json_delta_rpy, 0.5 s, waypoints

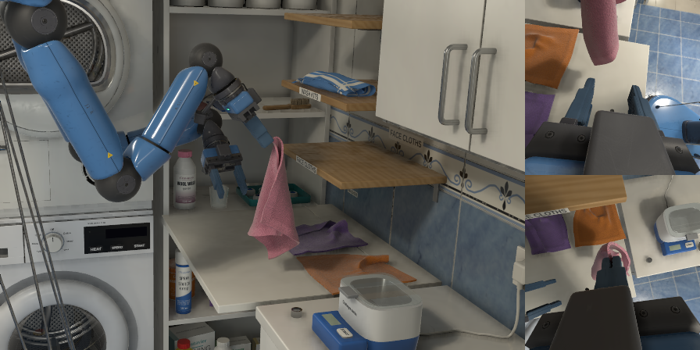R 566 -179 348, 59 -16 -79, -8 -99 14, 3. L 547 -13 186, 7 -76 -64, -100 -1 -9, 51. Base. Camera -9 -1657 677, 35 90 -25, 94 -35 3

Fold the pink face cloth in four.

{"right": {"position": {"x": 32.9, "y": 29.0, "z": 0.3}, "rotation": {"roll": 1.6, "pitch": 0.0, "yaw": 4.8}, "grip": 0.06}, "left": {"position": {"x": -13.6, "y": 18.0, "z": -0.9}, "rotation": {"roll": -2.7, "pitch": 0.5, "yaw": 11.8}, "grip": 0.51}, "base": {"forward": -0.2, "left": -0.1, "turn_left": 0.0}}
